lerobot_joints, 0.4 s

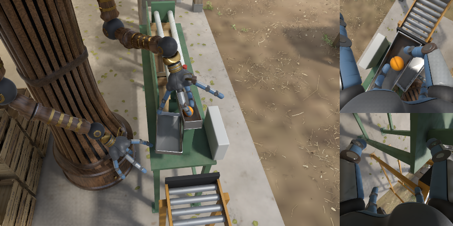R joints 77 19 -128 65 -20 -18 90, 553 -77 -10, 60 28 -75, 80 -34 50, 195, tips 0 -110 179, 110 0 179, 0 109 179, -109 0 179. L joints -1 4 -8 108 2 -77 130, 709 139 351, 57 -12 -81, 38 -84 39, 63, tips 0 41 178, 145 0 158, 0 -41 179, -145 0 158. Torso joints 651. Camera 1063 -503 1221, -36 50 -78, 79 62 3
{"right_j1.pos": 76.5, "right_j2.pos": 19.3, "right_j3.pos": -127.9, "right_j4.pos": 64.9, "right_j5.pos": -19.7, "right_j6.pos": -17.8, "right_j7.pos": 89.7, "right_grip.pos": 100, "right_thumb_x.pos": 0.0, "right_thumb_y.pos": -109.7, "right_thumb_z.pos": 178.9, "right_index_x.pos": 110.1, "right_index_y.pos": -0.1, "right_index_z.pos": 179.0, "right_middle_x.pos": 0.0, "right_middle_y.pos": 109.5, "right_middle_z.pos": 179.0, "right_ring_x.pos": -109.4, "right_ring_y.pos": 0.0, "right_ring_z.pos": 179.0, "left_j1.pos": -1.1, "left_j2.pos": 3.9, "left_j3.pos": -7.9, "left_j4.pos": 108.4, "left_j5.pos": 1.9, "left_j6.pos": -76.7, "left_j7.pos": 129.6, "left_grip.pos": 32, "left_thumb_x.pos": 0.0, "left_thumb_y.pos": 41.1, "left_thumb_z.pos": 178.3, "left_index_x.pos": 145.3, "left_index_y.pos": 0.0, "left_index_z.pos": 158.1, "left_middle_x.pos": -0.1, "left_middle_y.pos": -41.2, "left_middle_z.pos": 178.6, "left_ring_x.pos": -145.2, "left_ring_y.pos": 0.0, "left_ring_z.pos": 158.3, "t1.pos": 650.8}

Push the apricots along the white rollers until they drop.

{"right_j1.pos": 89.1, "right_j2.pos": 26.1, "right_j3.pos": -142.3, "right_j4.pos": 74.2, "right_j5.pos": -21.7, "right_j6.pos": -19.6, "right_j7.pos": 94.2, "right_grip.pos": 100, "right_thumb_x.pos": 0.0, "right_thumb_y.pos": -109.6, "right_thumb_z.pos": 178.9, "right_index_x.pos": 110.1, "right_index_y.pos": -0.2, "right_index_z.pos": 179.0, "right_middle_x.pos": 0.0, "right_middle_y.pos": 109.4, "right_middle_z.pos": 179.0, "right_ring_x.pos": -109.4, "right_ring_y.pos": 0.0, "right_ring_z.pos": 179.0, "left_j1.pos": 2.1, "left_j2.pos": 5.1, "left_j3.pos": -4.9, "left_j4.pos": 116.0, "left_j5.pos": 3.6, "left_j6.pos": -86.2, "left_j7.pos": 124.7, "left_grip.pos": 32, "left_thumb_x.pos": 0.0, "left_thumb_y.pos": 41.2, "left_thumb_z.pos": 178.3, "left_index_x.pos": 146.1, "left_index_y.pos": 0.0, "left_index_z.pos": 157.4, "left_middle_x.pos": -0.1, "left_middle_y.pos": -41.1, "left_middle_z.pos": 178.5, "left_ring_x.pos": -146.1, "left_ring_y.pos": 0.0, "left_ring_z.pos": 157.2, "t1.pos": 650.8}
